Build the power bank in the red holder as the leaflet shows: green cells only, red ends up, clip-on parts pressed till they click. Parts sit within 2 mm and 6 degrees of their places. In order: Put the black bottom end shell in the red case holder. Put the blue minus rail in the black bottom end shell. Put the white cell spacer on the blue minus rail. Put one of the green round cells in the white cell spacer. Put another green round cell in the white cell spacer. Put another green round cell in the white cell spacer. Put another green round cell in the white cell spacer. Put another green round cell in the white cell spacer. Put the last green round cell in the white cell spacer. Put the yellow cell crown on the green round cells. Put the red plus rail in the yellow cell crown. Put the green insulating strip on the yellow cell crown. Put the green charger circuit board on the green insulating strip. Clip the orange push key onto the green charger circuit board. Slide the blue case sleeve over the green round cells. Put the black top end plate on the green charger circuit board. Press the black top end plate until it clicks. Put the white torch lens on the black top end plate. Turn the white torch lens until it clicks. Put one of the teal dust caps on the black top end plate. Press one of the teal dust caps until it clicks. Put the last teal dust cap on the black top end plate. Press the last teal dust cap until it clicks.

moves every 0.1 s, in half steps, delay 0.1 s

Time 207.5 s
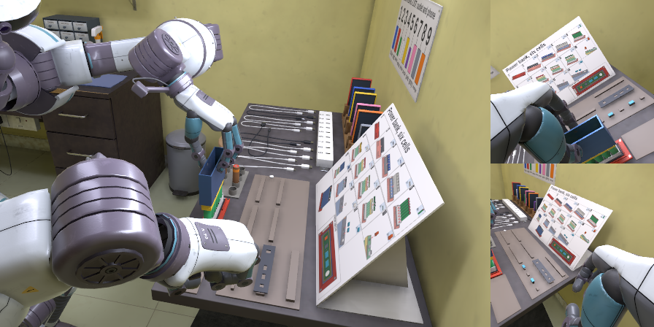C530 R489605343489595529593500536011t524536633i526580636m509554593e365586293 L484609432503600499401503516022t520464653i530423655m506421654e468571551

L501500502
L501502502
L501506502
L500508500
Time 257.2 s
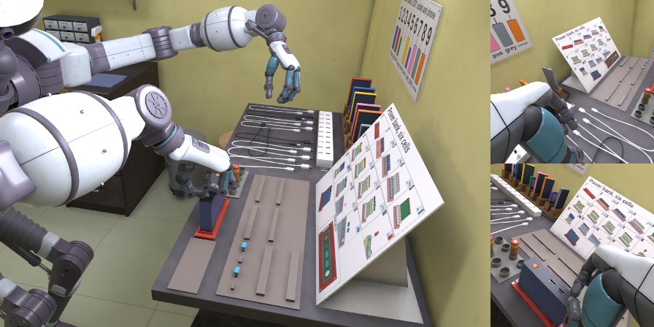C530 R483623420501600509599498513000t524544633i527569635m509555579e399566310 L527607540478595478427499569031t521468653i530417655m506417654e422586613

R500500500500492500500
R500500500501492502500
R500500500501494502500
R500502500500494500500
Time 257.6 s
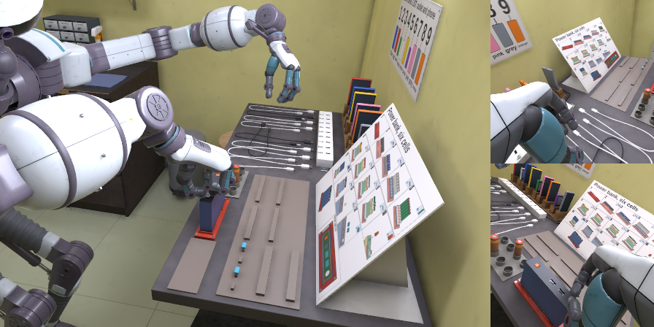C530 R483623420500600510598498519000t524544633i527569636m509556579e398567309 L527607540478595478427499569031t521468653i530417655m506417654e422586613

R500500500502492499500
R500500500502492499500
R500500500500492500500
R500502500500492500500
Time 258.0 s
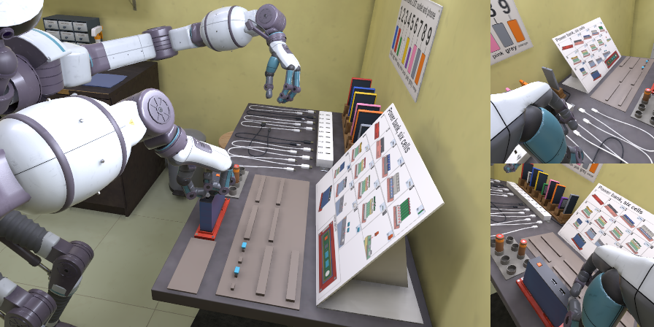C530 R483623420500599510597497524000t524544633i527569636m509556579e397568308 L527607540478595478427499569031t521468653i530417655m506417654e422586613

R503500500501492502500
R502500499501494502500
R500500500500494500500
R500502500502492499500
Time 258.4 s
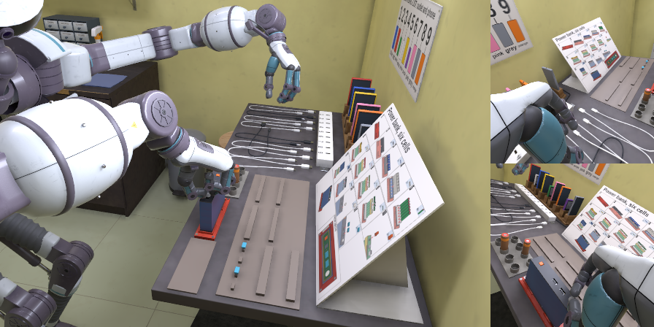C530 R483623420499599510596498529000t524544633i527569636m509556579e397568308 L527607540478595478427499569031t521468653i530417655m506417654e422586613

R500500500502492499500
R500500500500494500500
R500500500500494500500
R501500502500494500500
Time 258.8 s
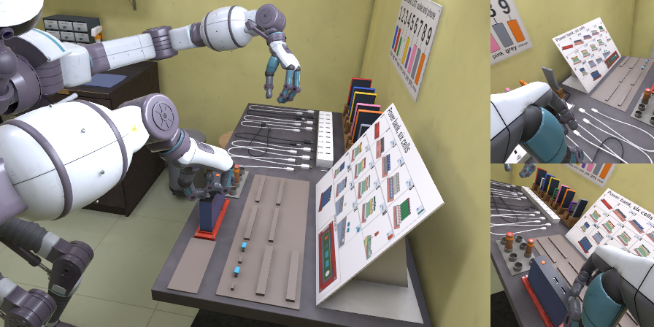C530 R483623420499599511594498534000t524544633i527569636m509556579e397569307 L527607540478595478427499569031t521468653i530417655m506417654e422586613

R500500500500494500500
R500500500501494502500
hold
hold
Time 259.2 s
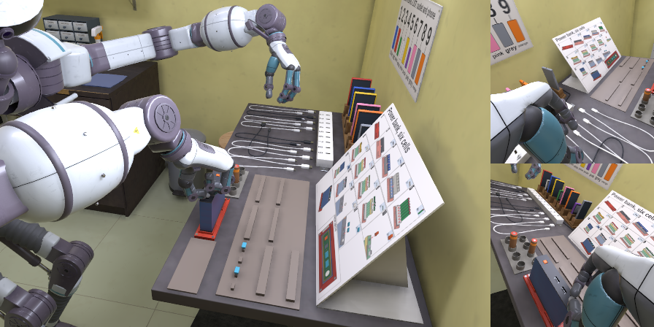C530 R483623420498599511592498538000t524544633i527569636m509556579e396570307 L527607540478595478427499569031t521468653i530417655m506417654e422586613

hold
R500500500500502500500
R500500500500506500500
R500500500500506500500e500494500
R500498500500506500500e498492501
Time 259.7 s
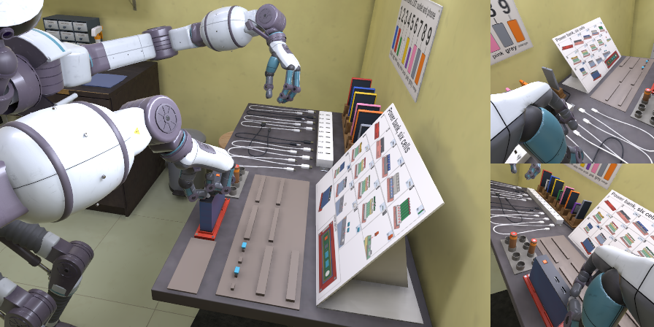C530 R483623420498599511593498537000t524544633i527569636m509556579e396570307 L527607540478595478427499569031t521468653i530417655m506417654e422586613

R500498500500506500500e500494500
R500500500500506500500e500496500
R500502500500506500500
R499500498500506500500
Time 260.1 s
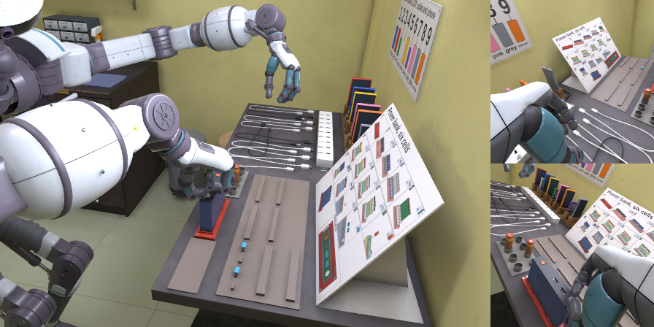C530 R483623420498599511594498533000t524544633i527569636m509556579e396568307 L527607540478595478427499569031t521468653i530417655m506417654e422586613

hold
R500500500
hold
hold
R500504500
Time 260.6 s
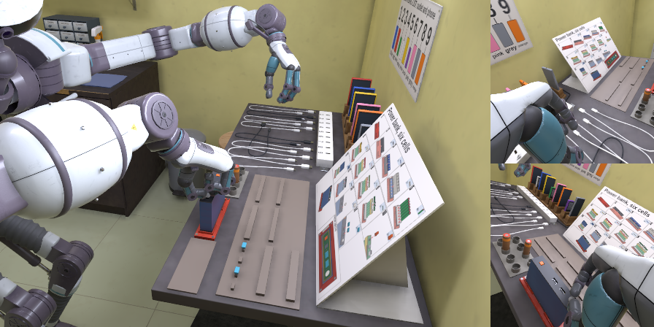C530 R483623420499599511595498530000t524544633i527569636m509556579e397568307 L527607540478595478427499569031t521468653i530417655m506417654e422586613

R500508500
hold
hold
R500502500500492500500
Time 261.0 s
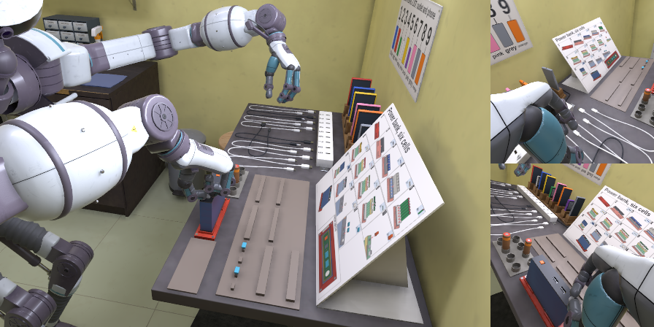C530 R483624420499599511595498530000t523544633i527569636m509556579e397569307 L527607540478595478427499569031t521468653i530417655m506417654e422586613

R500502500500484500500
R502502499500482500500
R503502500500486500500
R501502502500500500500
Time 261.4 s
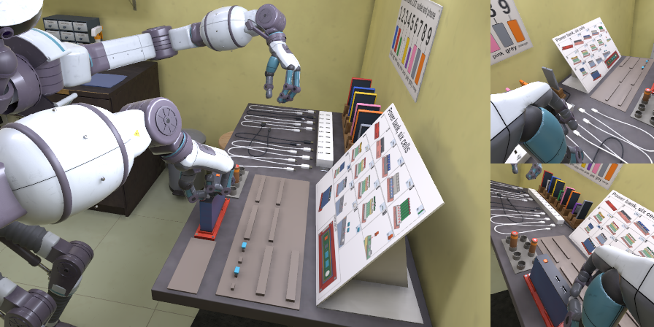C530 R483624420498599511592498540000t523544633i527569636m509556579e396569307 L527607540478595478427499569031t521468653i530417655m506417654e422586613

R501502502500514500500
R500502503500524500500
R498502501500530500500e507488507
R498502501500526500500
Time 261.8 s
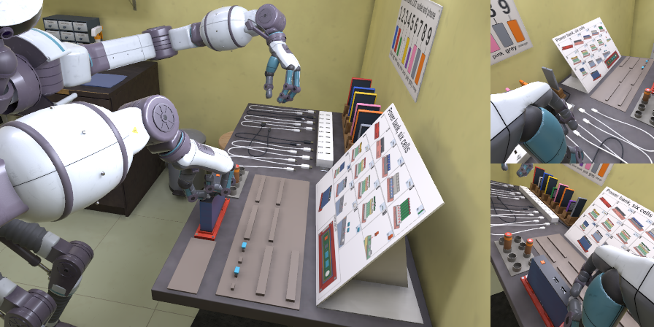C530 R483624420499599512596498529000t523544633i527569636m509556579e397569307 L527607540478595478427499569031t521468653i530417655m506417654e422586613

R498502501499516498500
R500502500499502498500
R500502500500490500500
R500502500500484500500
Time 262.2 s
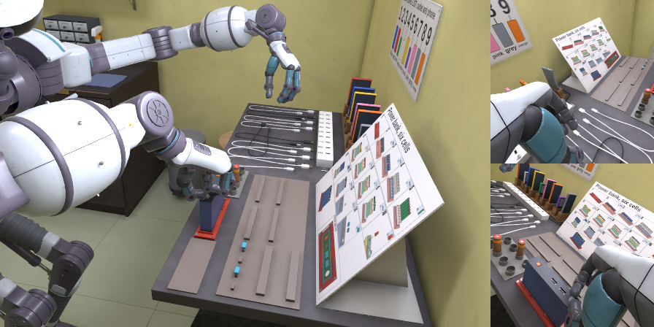C530 R483624420500599512598497522000t523544633i527569636m509556579e397568308 L527607540478595478427499569031t521468653i530417655m506417654e422586613

R503502500500484500500
hold
hold
hold
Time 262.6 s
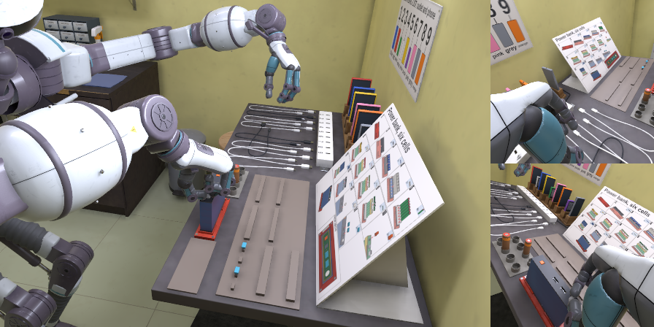C530 R483624420499599512595497530000t523544633i527569636m509556579e397569307 L527607540478595478427499569031t521468653i530417655m506417654e422586613

Rt501503499i500498499
Rt501500500i500499500
Rt500499500i500501500
Rt500499500
Rt500498500i500502500
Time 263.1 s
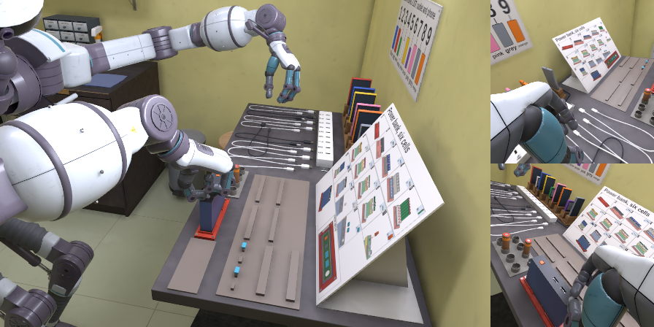C530 R483624420499599512595497530000t523543633i527569636m509556579e396569307 L527607540478595478427499569031t521468653i530417655m506417654e422586613

Ri500502500
Rt500495500i500504500
Rt500496500
hold
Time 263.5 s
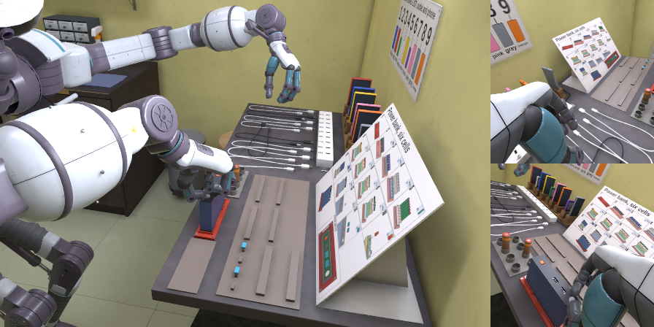C530 R483624420499599512595497530003t523541633i527572636m509556579e397569307 L527607540478595478427499569031t521468653i530417655m506417654e422586613

hold
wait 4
R497500500
hold
hold
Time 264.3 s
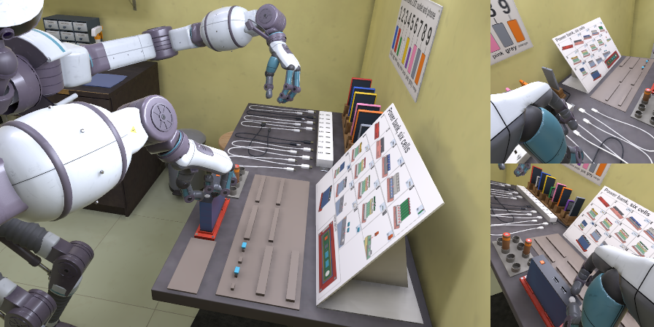C530 R483624420499599512595497530007t523538633i527574636m509556579e396569307 L527607540478595478427499569031t521468653i530417655m506417654e422586613

hold
R500492500498498501500t500501500i499502500m500499506e500484503 Le494490502
R500486500497498500500t500503500m500498509
R498486501495500496500t501503500m500498509
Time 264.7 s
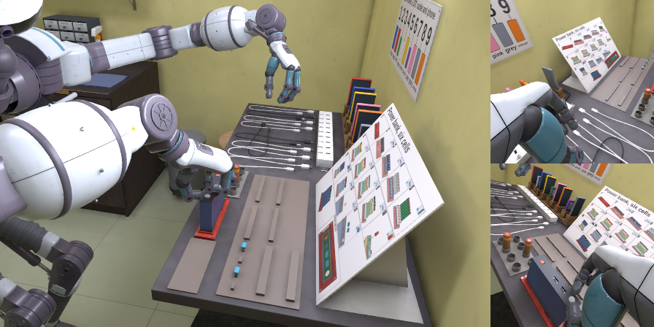C530 R483623420499599511595498531006t523538633i527575636m509555582e396568307 L528607540478595478427499569031t521468653i530417655m506417654e422586613

R497498500494502495500m500500507
R501496502493500493500m500501505
R500500500493500493500
R500500500493500493500i500500499
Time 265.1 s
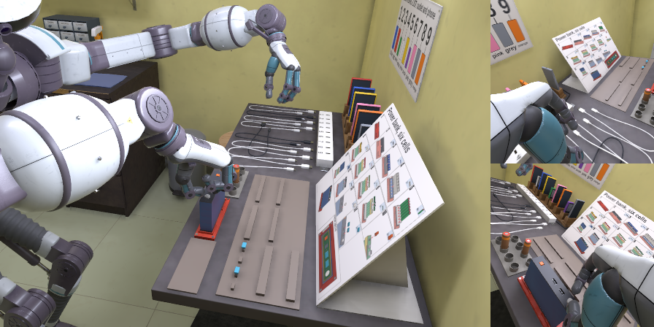C530 R483622420503600506595495531004t524541633i526576636m509554592e397566308 L527607540478595478427499569031t521468653i530417655m506417654e422585613

R500500500493500493500
R500500500495500496500
hold
hold
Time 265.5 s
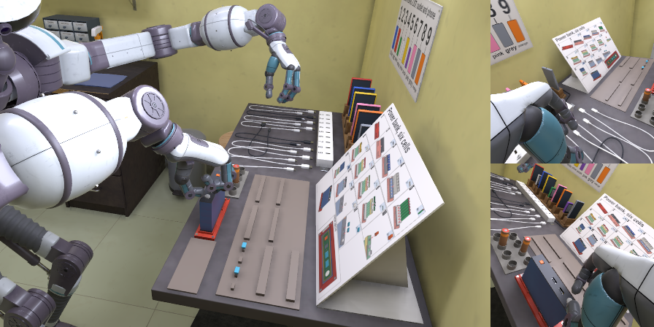C530 R483622419507600502595493531004t524541633i526576635m509555592e398565309 L527607540478595478427499569031t521468653i530417655m506417654e422585613

Rt500501500i500499500m500500501
Rt500505500i500495500
hold
Rt500504500i501495500
Rt500503500i501495500
Rt500503500i501495500
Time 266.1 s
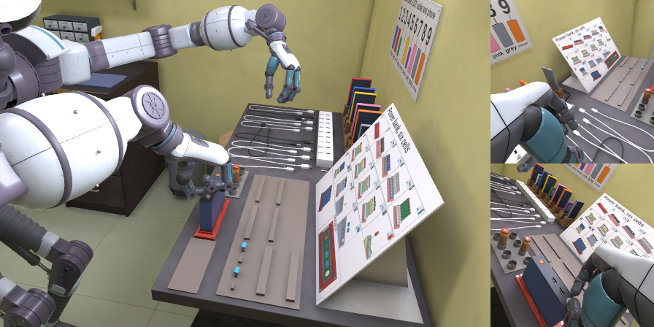C530 R483622419507600502595493531000t524546633i527571635m509555593e398565309 L527607540478595478427499569031t521468653i530417655m506417654e422585613

Rt500504500i500496500
Rt500504500
Rt500500499
R500506500t500501499i500497499m500500497
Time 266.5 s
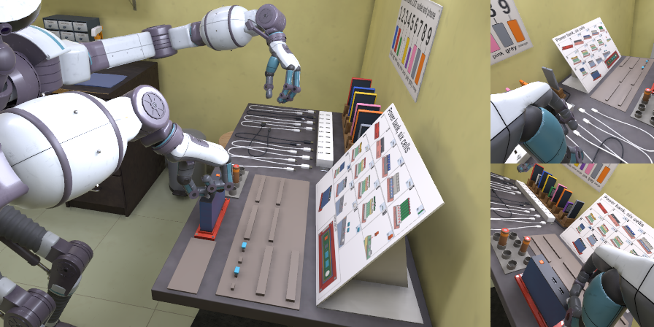C530 R483622419507600502595493531000t524549634i528566636m509555593e398565309 L527607540478595478427499569031t521468653i530417655m506417654e422585613

R500514500m500499496
R500518500t501502499m500499496
R500518500m500500496
R500518500
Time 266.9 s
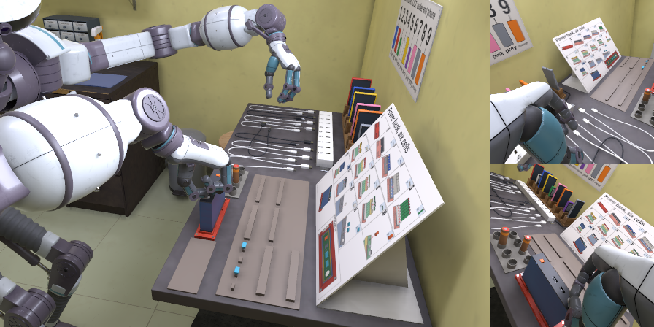C530 R483623419507600503595492531000t524549633i528565635m509554589e398566309 L527607540478595478427499569031t521468653i530417655m506417654e422585613

Rm500500498
R500506500
R498496501m500500499
R500488500e500488503
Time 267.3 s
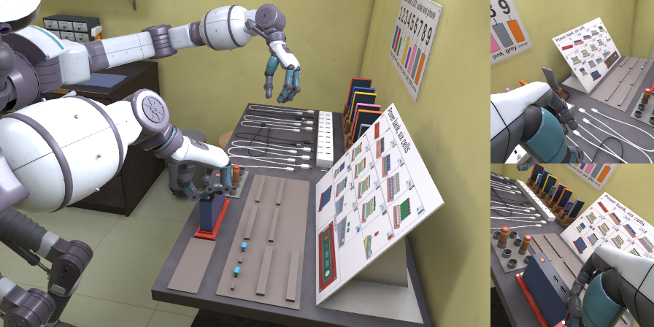C530 R483624419507600503595493531000t524549632i528565634m509554586e398567308 L527607540478595478427499569031t521468653i530417655m506417654e422585613

R500482500e497480502
R500484500i500498499e498488501 Le500498500
hold
hold
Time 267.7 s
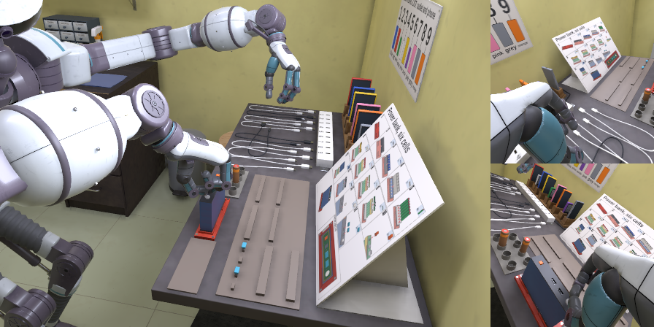C530 R483621419507600502595493531000t524548633i528565635m509554586e397565309 L527608540478595478427499569031t521468653i530417655m506417654e422586613

hold
R505492497500504500500t500502499
R511486492500508500500t500500499i500502500m500500501
R519494485500516503500t500495500i499507500m500499504
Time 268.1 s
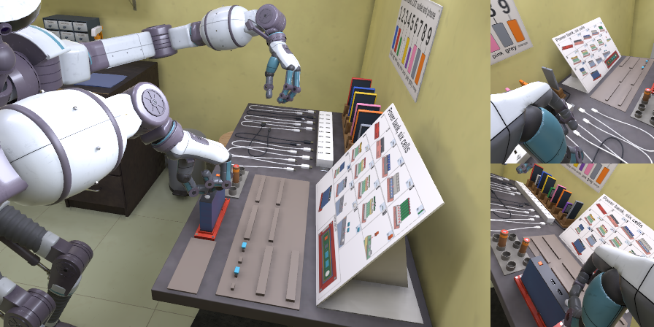C530 R483620419507600502595493530000t524548633i528565635m509554586e397564309 L527607540478595478427499569031t521468653i530417655m506417654e422585613

R525508480500524503500t500492501i499510500m499500507
R533518474500532503500t500493501i499509500
R538522471500534503500t500496500e522502514
R538524471500534503500m500500501e523498516
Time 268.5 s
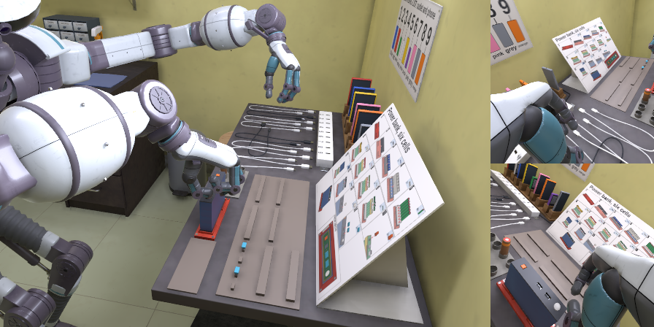C530 R488621415505600502599495514003t524542634i527575635m508554592e400564310 L527607540478595478427499569031t521468653i530417655m506417654e422585613

R537522472498534501500
R533522474498534501500
R532522476498532501500
R526522482500532503500
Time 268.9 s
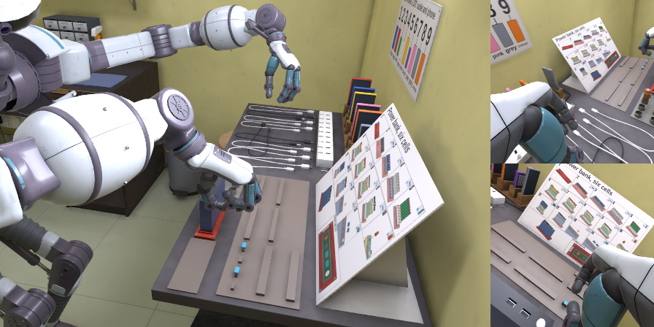C530 R496626409503600501599497489005t524540633i527577635m508554593e405565314 L527607540478595478427499569031t521468653i530417655m506417654e422585613

R523526484498530504500e529498521
R521542485498520501500e523508516 Le500500500
R520556484e512522506
R514556488 Le500500500
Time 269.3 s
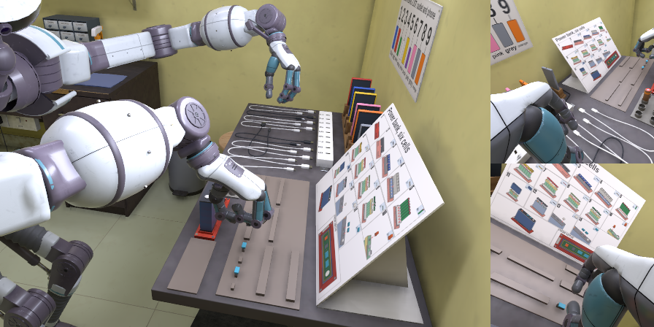C530 R501632405501600500595499469005t524540633i527577635m508554593e410566317 L527607540478595478427499569031t521468653i530417655m506417654e422585613

R505542494
R500526500
R501504502
hold
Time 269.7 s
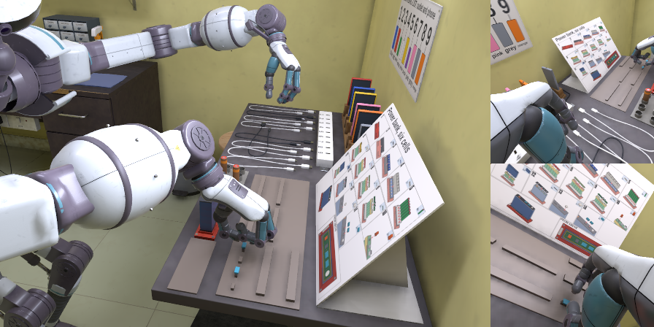C530 R503641404501600500595499469005t524540633i527577635m508554593e411571317 L527607540478595478427499569031t521468653i530417655m506417654e422585613

hold
R500508500
R500516500
R500518503500502500500
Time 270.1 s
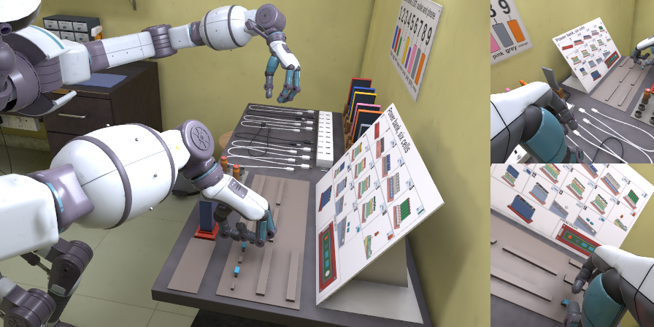C530 R503641404502600500595498469005t524540633i527577635m508554593e411571317 L527607540478595478427499569031t521468653i530417655m506417654e422585613

R500514503e506502505
Re502494503
R500502500
hold
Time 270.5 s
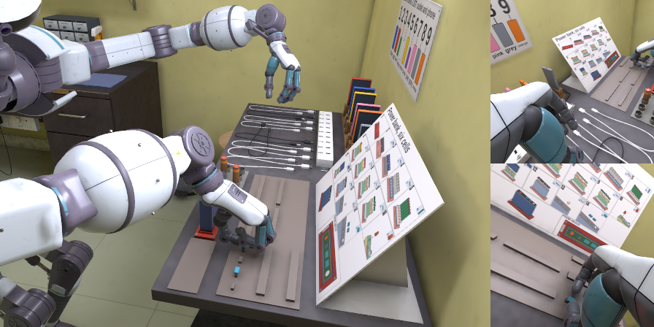C530 R503644404502600500595499468005t524540633i527577635m508554593e412572318 L527607540478595478427499569031t521468653i530417655m506417654e422585613

Rt500503500i500498500
Rt500506500i500495500
hold
Ri501495500
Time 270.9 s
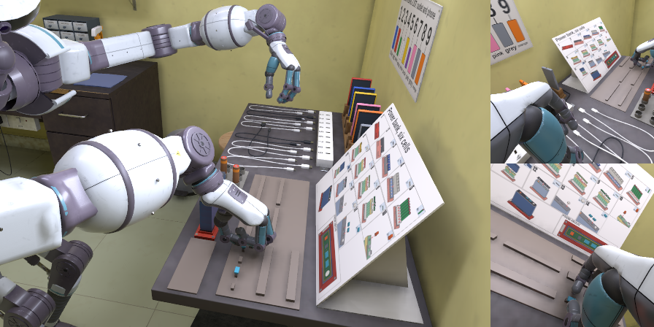C530 R503644404502600500595498468001t524543633i527575635m508554593e412572318 L527607540478595478427499569031t521468653i530417655m506417654e422584613

Rt500503500i501495500
Ri501495500
Rt500499500i500499500
Rt500501498i500498498m500500499
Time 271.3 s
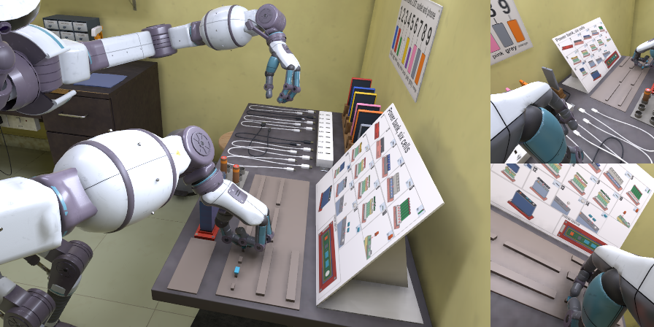C530 R503644404502600500595498468000t524546634i528570636m508554593e412572318 L527607540478595478427499569031t521468653i530417655m506417654e422584613

Rt501504497i501496497m500499496
hold
Rt501505498m500500496
Rm500500496
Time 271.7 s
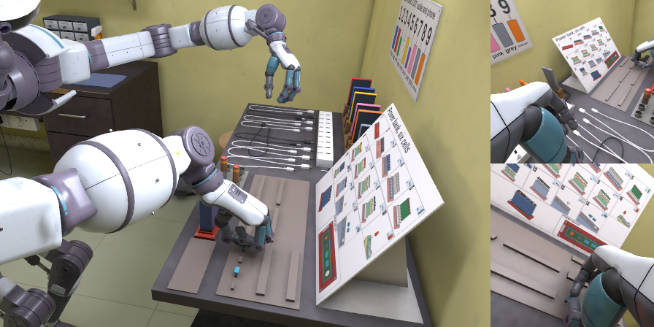C530 R503644404502600500595498468000t524545633i528569635m508553590e412572318 L527607540478595478427499569031t521468653i530417655m506417654e422584613

Rm500500496
Ri500495498m500500496
hold
R500498500m501500496
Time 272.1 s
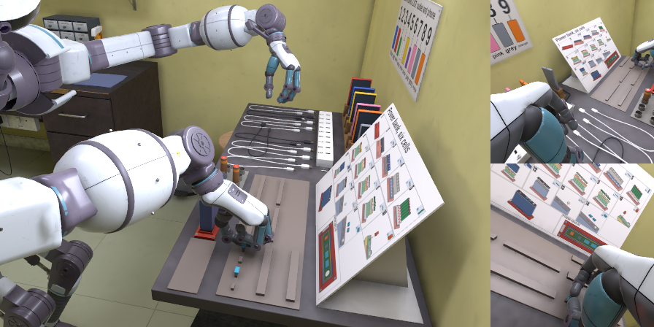C530 R503644404502600500595498468000t524545633i528569635m508554585e412572318 L527607540478595478427499569031t521468653i530417655m506417654e422584613

R500484500
R500470500m500501497
R500462500
R498460501
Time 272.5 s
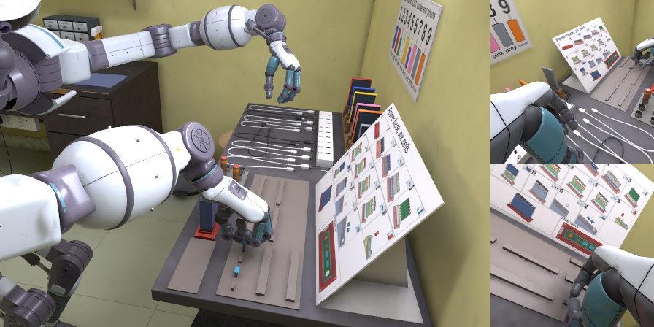C530 R503641404502600500595498468000t524545633i527569636m509554581e411571318 L527607540478595478427499569031t521468653i530417655m506417654e422584613

R498460504m500501499
R497460507e500476503 Le498500501
R494462509e501472504
R492464513
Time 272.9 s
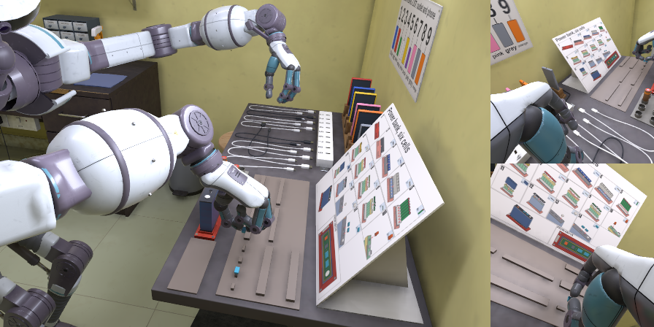C530 R502633405502600500595498468000t524545633i527569636m509555579e411567318 L527607540478595478427499569031t521468653i530417655m506417654e422584613

R488466518
R484468523
R473468538
R461468556
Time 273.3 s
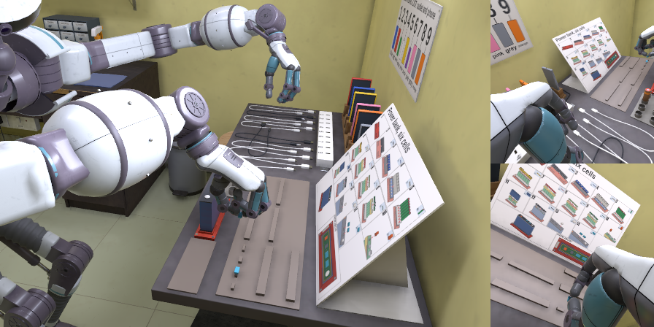C530 R500626408502600500595498468000t524545633i527569636m509556579e411563319 L527607540478595478427499569031t521468653i530417655m506417654e422584613

R450470571e527472532
R444478580498502501500e535466544 Le502502499
R449486574e536476541
R461498559e531490534
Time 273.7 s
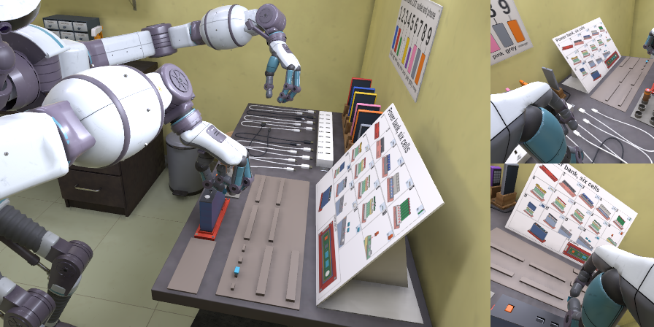C530 R490619422502600500595498468000t524545633i527569636m509556579e416557325 L527607540478595478427499569031t521468653i530417655m506417654e422584613

R478508535e519496521
R487524516e512506511
R495520503e505506504
hold
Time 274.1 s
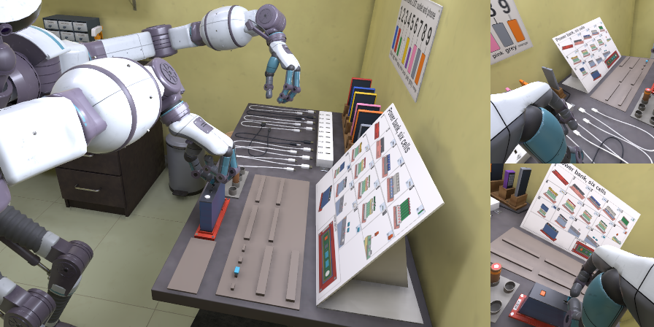C530 R484621431502600499594498467000t524545633i527569636m509556579e421557330 L527608540478595478427499569031t521468653i530417655m506417654e422585613

R500500500
hold
hold
R501502502503500498500
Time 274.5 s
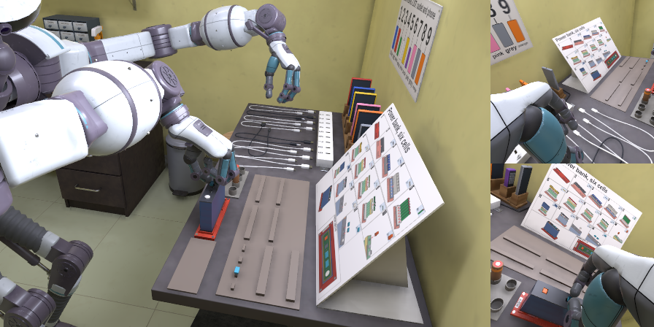C530 R484622431502600500594498467000t524545633i527569636m509556579e421557331 L527607540478595478427499569031t521468653i530417655m506417654e422584613

R501504502505500497500
hold
hold
hold
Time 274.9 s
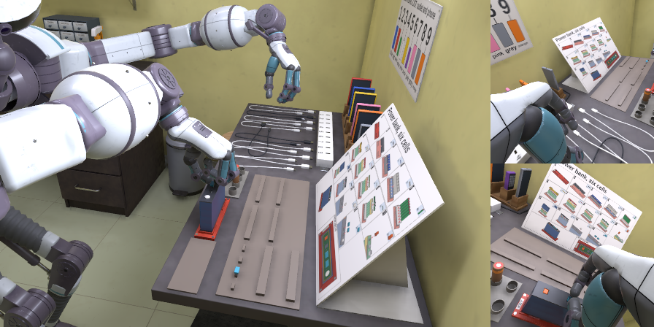C530 R484623431503600502594498467000t524545633i527569636m509556579e421558330 L527607540478595478427499569031t521468653i530417655m506417654e422584613

hold
R502502499
R502504499
R500506500
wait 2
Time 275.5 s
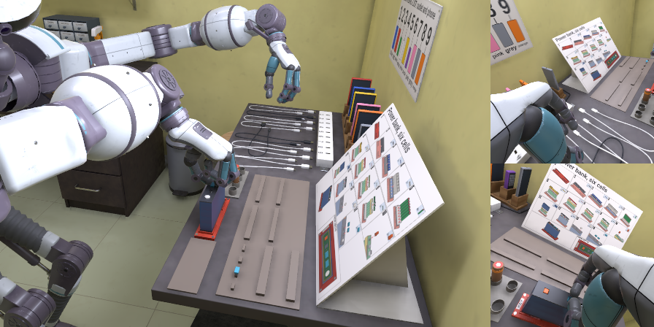C530 R484623431503600502594498467000t524545633i527569636m509556579e421558330 L527607540478595478427499569031t521468653i530417655m506417654e422584613

R500500500500498500500
R500500497500494500500
R502502499500492500500
hold
